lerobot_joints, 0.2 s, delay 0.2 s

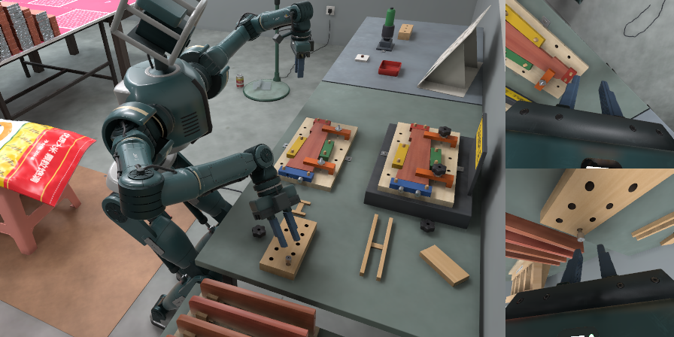R joints 111 55 -114 121 -122 88 -73, 489 -307 870, 49 -41 -77, 64 77 0, 27. L joints 134 77 -106 111 -71 111 -119, 350 379 991, 0 0 -100, -41 91 0, 34. Torso joints 252. Base. Camera 643 -985 1605, -27 75 -60, 95 31 -3
{"right_j1.pos": 111.1, "right_j2.pos": 55.2, "right_j3.pos": -114.5, "right_j4.pos": 120.9, "right_j5.pos": -122.0, "right_j6.pos": 88.3, "right_j7.pos": -73.0, "right_grip.pos": 24, "left_j1.pos": 134.0, "left_j2.pos": 77.4, "left_j3.pos": -106.2, "left_j4.pos": 111.4, "left_j5.pos": -70.9, "left_j6.pos": 111.4, "left_j7.pos": -119.4, "left_grip.pos": 31, "t1.pos": 252.3, "forward.pos": 0.0, "left.pos": 0.0, "turn_left.pos": 0.0}

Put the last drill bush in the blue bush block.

{"right_j1.pos": 110.0, "right_j2.pos": 59.6, "right_j3.pos": -117.8, "right_j4.pos": 123.7, "right_j5.pos": -132.4, "right_j6.pos": 84.9, "right_j7.pos": -75.2, "right_grip.pos": 24, "left_j1.pos": 134.1, "left_j2.pos": 77.4, "left_j3.pos": -106.2, "left_j4.pos": 111.4, "left_j5.pos": -70.9, "left_j6.pos": 111.4, "left_j7.pos": -119.4, "left_grip.pos": 31, "t1.pos": 252.3, "forward.pos": 0.0, "left.pos": 0.0, "turn_left.pos": 0.0}
